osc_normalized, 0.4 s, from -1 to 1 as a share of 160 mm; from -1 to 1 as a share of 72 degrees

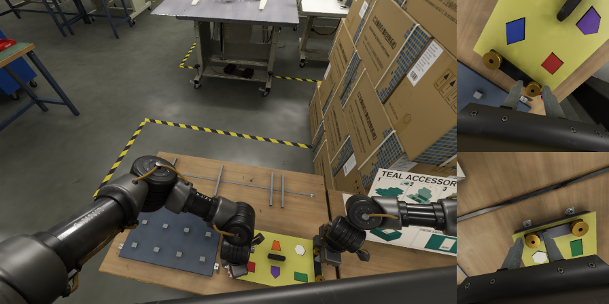R 258 -341 44, 0 0 -100, -94 34 0, 40. L 256 -41 44, 0 0 -100, -98 -18 0, 40. Base. Head -6 52. Camera 125 -8 817, 62 -6 -78, -10 -100 0

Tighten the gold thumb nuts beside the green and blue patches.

[-0.014, 0.006, 0.077, 0.001, 0.001, 0.014, 0.27, 0.015, -0.005, 0.078, 0.000, 0.000, 0.018, 0.27, 0.000, 0.000, 0.000, 0.000, 0.000]
